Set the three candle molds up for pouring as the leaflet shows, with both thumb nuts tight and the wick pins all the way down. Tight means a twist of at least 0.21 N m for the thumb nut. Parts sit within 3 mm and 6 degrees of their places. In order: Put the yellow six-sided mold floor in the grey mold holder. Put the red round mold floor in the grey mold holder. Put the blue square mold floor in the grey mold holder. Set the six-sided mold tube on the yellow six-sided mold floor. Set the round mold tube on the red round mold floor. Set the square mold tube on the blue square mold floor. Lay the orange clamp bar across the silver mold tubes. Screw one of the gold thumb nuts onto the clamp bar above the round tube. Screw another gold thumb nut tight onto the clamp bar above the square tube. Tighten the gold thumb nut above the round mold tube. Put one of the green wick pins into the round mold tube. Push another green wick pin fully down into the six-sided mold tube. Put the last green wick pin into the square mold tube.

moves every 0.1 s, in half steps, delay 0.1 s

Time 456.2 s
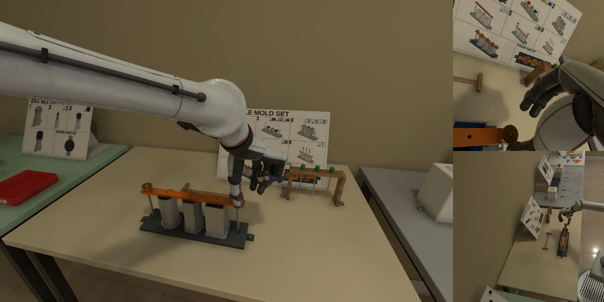C526 R514587360501600500565500576057t527520678i533598678m509598678r486557594l470555584e418496270

R485498499500494500500t504510499
R487498500500494500500t502511499
R486500502501492503500t500512499
R484498506501492503500t498512499
R487498509500494500500t497511499
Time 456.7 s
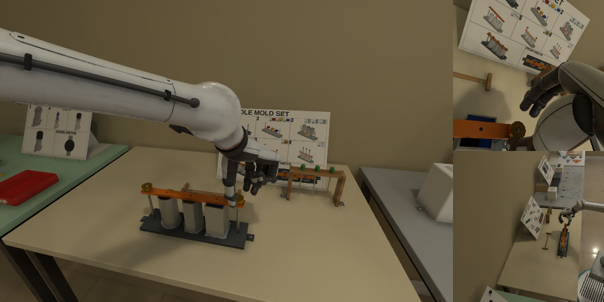C526 R510587360500600500559500580048t527528678i533598678m509598678r486557594l470555584e416496269

R488498510500494500500t498511498
R490498511500492500500t498511498
R491498513502492501500t499511498
R494496517502492501500t499511498
R496496518500492500500t499512498
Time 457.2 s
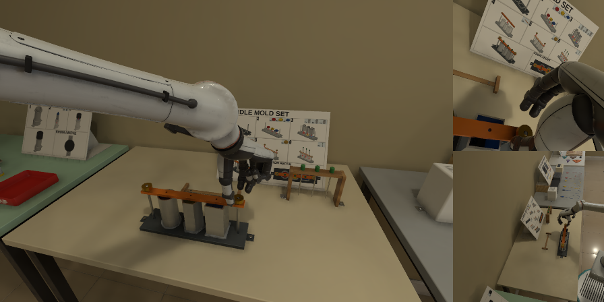C526 R507587363500600500554500584046t523530677i533598678m509598678r486557594l470555584e417496269

R498498517500492500500
R504498515501492498500t498512497
R506498514501492498500t496511497
R508496515502492501500
R512496512502492501500t493507499
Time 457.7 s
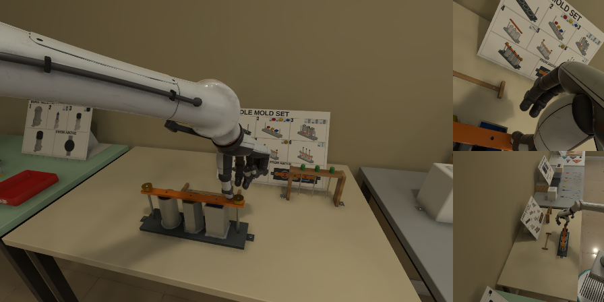C526 R506587367500600500548500588036t525540675i533598678m509598678r486557594l470555584e420496271

R512500508501492498500t493502500
R513500506501490498500t492500500
R513500504500490500500t491497500
R515500501500490500500t491494501
R514498498501490498500t492492501
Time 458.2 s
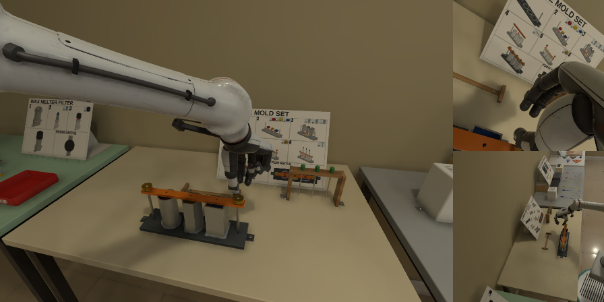C526 R509587370500600499541500591033t521544675i533598678m509598678r486557594l470555584e423496274

R512498495501492498500t494490501
R511500492500492500500t496488501
R511500492500492500500t496487502
R510500489500492500500t496484502
R508500484500492500500t496483503
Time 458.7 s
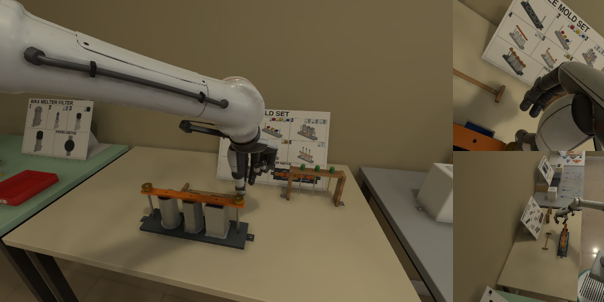C526 R512587369501600500534500594034t519543675i533598678m509598678r486557594l470555584e426496276

R506500483500490500500t497481503
R502500483499490502500t501481503
R497502483499492502500t504484502
R494502484500494500500t506487501
R491500487500494500500t508493501
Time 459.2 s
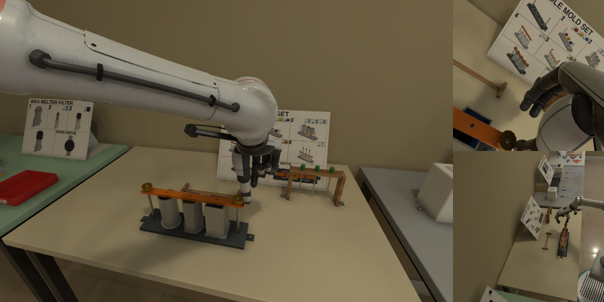C526 R513587365501600500526500596053t516524677i533598678m509598678r486557594l470555584e426496275

R490500488499492502500t507499500
R490500488499492502500t506504500
R490500488500492500500t505507500
R487498489500494500500t504509500
R486498493499494502500t503509499
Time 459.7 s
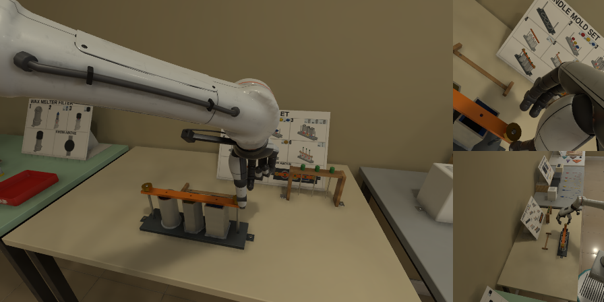C526 R510588362501600500519500598051t522525678i533598678m509598678r486557594l470555584e425496274

R484498497500492500500t503509499
R485498499500492500500t502509499
R485498495t503509499
R489502481t503510499
R494502477t503509499
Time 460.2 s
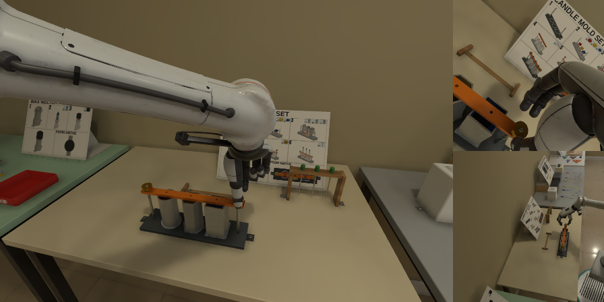C526 R507588360501600500514500599043t523534677i533598678m509598678r486557594l470555584e423496273

R498500486
Rt498499500
Rt497497500
hold
Rt499504500i500497500m500495500
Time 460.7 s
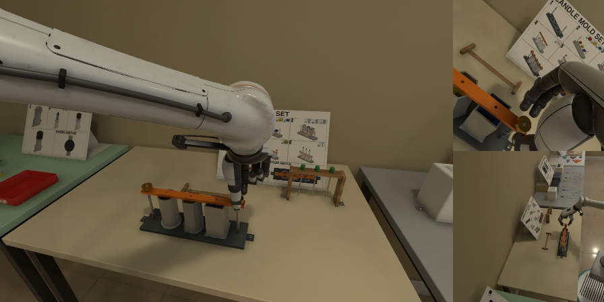C526 R507588358500600500514500599041t522536676i533598678m509598678r486557594l470555584e422496272

R501498498t500510500i500491500m500490500
Rt500511500i500490500m500488500
Rt500510500i500489500m500490500
Rt499497500i500496500m500495500
Rt500505499i500499500m500498499
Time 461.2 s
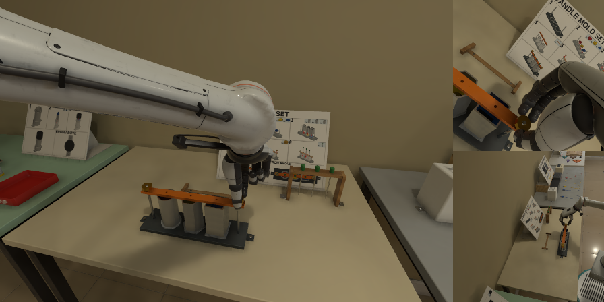C526 R507588358500600500514500599023t522543677i534588678m509586679r486557594l470555584e422496272

R500502500500510500500t501519494i499493497m500492496r500501497l500501498
R500500500500532500500t503533488i498487495m499487493r500500496l501500496
R498500499500550500500t504538485i497485494m499485492r500500496l501501496
R498498499500552500500t505537486i497484495m499484493r500500496l501501496
R500498500498548499500r500500496l501501496
